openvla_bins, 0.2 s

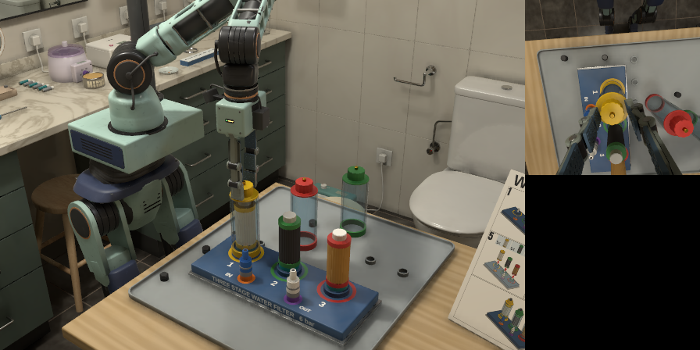R -37 16 1240, 1 88 47, 43 -43 79, 46. Base. Camera 794, -2 -88 -47

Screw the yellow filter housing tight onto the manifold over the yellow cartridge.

128 128 127 127 66 95 105 128 128 128
